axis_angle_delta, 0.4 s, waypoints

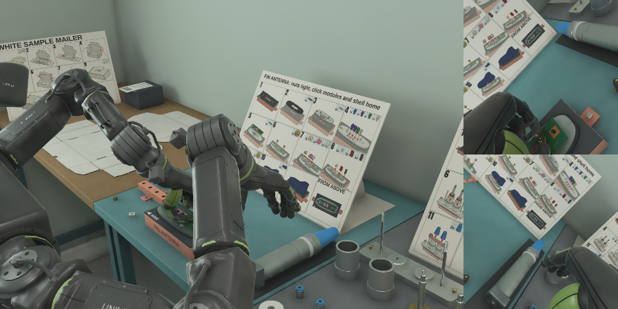R 410 -274 152, 0 1 -100, 98 18 1, 96, tips 15 -12 123, 21 106 124, 4 106 125, -13 107 122, -28 104 102. L 411 -36 50, -1 2 -100, -98 21 1, 2, tips 19 -34 106, 18 -58 108, 7 -44 64, -10 -41 58, -22 -41 52. Base. Camera -93 -928 641, 53 75 -40, 80 -59 -6

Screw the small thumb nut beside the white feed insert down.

right position: 0.0 0.0 0.0; thumb: 0.0 0.0 0.0
left position: 0.2 -0.1 0.0; rotation: -0.01 0.01 -1.00 44.9; gripper: 0.0; thumb: 0.1 -2.0 -1.2; index: 0.5 2.2 -1.5; middle: 0.0 -0.1 -0.1; ring: 0.0 -0.1 -0.2; little: 0.0 -0.1 -0.1
base: 0.0 0.0 0.0
